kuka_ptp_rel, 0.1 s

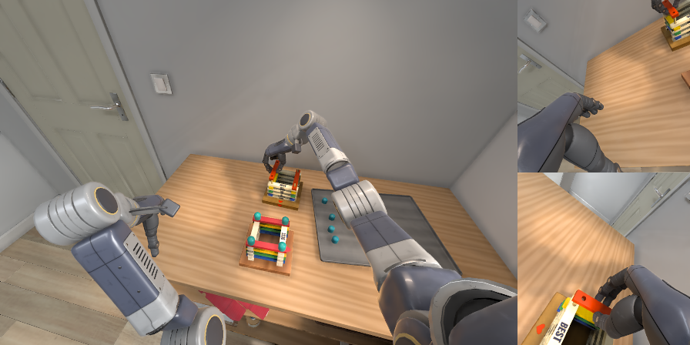R joints 19 76 -30 25 62 -80 -63, 696 -230 133, 0 0 -100, 55 84 0, 13, tips 15 33 124, 23 60 126, 6 61 125, -10 43 56, -22 42 51. L joints -39 45 36 120 -25 -116 -23, 456 143 203, 0 0 -100, -99 12 0, 96, tips 15 12 123, 21 -106 124, 4 -106 125, -13 -107 122, -28 -104 102. Torso joints 534. Base. Camera 117 -22 625, 75 -19 -64, -24 -97 0

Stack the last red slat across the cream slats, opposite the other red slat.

R: PTP_REL {A1 0.09, A2 -0.28, A3 0.04, A4 -0.02, A5 -0.04, A6 0.17, A7 -0.25}
R: GRIP(0.0)
